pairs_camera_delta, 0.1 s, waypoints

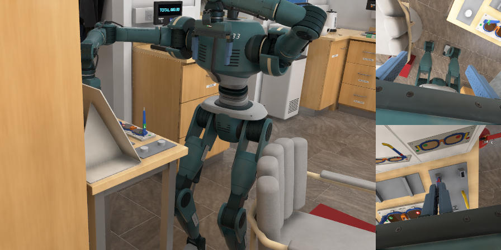R -367 -58 1449, -6 93 36, -75 -28 60, 5. L 75 -220 1312, -5 93 36, -85 -23 48, 110. Base. Camera 564, 5 -93 -36

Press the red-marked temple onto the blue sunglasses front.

R: position x=+26 y=-36 z=-8 rotation rx=-0.1 ry=+0.0 rz=+0.0 grip=-5 | L: position x=+0 y=+0 z=+0 | base forward=+0 left=+0 turn_left=+0.0
